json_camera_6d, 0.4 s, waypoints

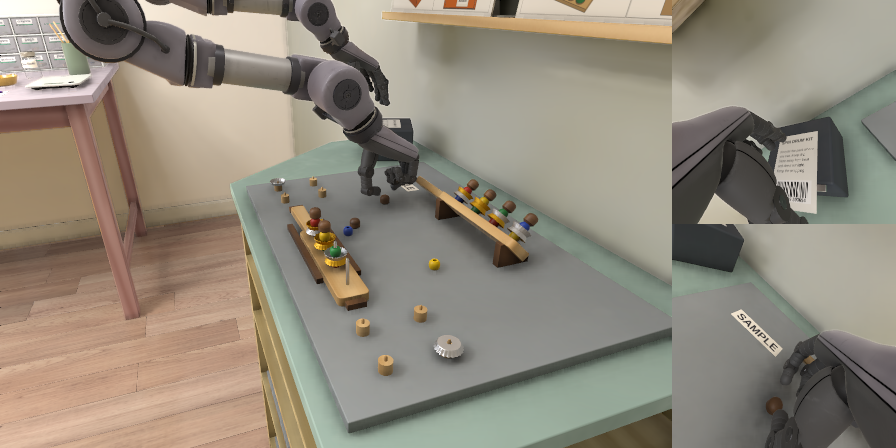R 92 -54 821, 2 90 44, 88 -23 42, 16, tips 16 25 108, 23 68 110, 5 44 74, -11 40 66, -27 37 59. L 61 -280 1057, 2 89 45, -90 22 -39, 96, tips 15 12 123, 26 -105 124, 5 -106 125, -16 -106 122, -40 -102 103. Base. Camera 351, -2 -90 -45
{"right": {"position": [0.092, -0.054, 0.821], "rotation": [-0.480, -0.379, 0.791, 0.877, -0.228, 0.423], "gripper": 0.016, "thumb": [0.016, 0.025, 0.108], "index": [0.023, 0.068, 0.110], "middle": [0.005, 0.044, 0.074], "ring": [-0.011, 0.040, 0.066], "little": [-0.027, 0.037, 0.059]}, "left": {"position": [0.061, -0.280, 1.057], "rotation": [0.443, 0.390, -0.807, -0.896, 0.216, -0.387], "gripper": 0.096, "thumb": [0.015, 0.012, 0.123], "index": [0.026, -0.105, 0.124], "middle": [0.005, -0.106, 0.125], "ring": [-0.016, -0.106, 0.122], "little": [-0.040, -0.102, 0.103]}, "base": [0.000, 0.000, 0.000]}

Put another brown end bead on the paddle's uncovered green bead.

{"right": {"position": [0.092, -0.041, 0.826], "rotation": [-0.481, -0.378, 0.791, 0.877, -0.229, 0.423], "gripper": 0.011, "thumb": [0.016, 0.029, 0.108], "index": [0.023, 0.062, 0.110], "middle": [0.005, 0.044, 0.074], "ring": [-0.011, 0.040, 0.065], "little": [-0.027, 0.038, 0.058]}, "left": {"position": [0.062, -0.280, 1.057], "rotation": [0.443, 0.390, -0.807, -0.896, 0.216, -0.388], "gripper": 0.096, "thumb": [0.015, 0.012, 0.123], "index": [0.026, -0.105, 0.124], "middle": [0.005, -0.106, 0.125], "ring": [-0.016, -0.106, 0.122], "little": [-0.040, -0.102, 0.103]}, "base": [0.000, -0.001, 0.001]}
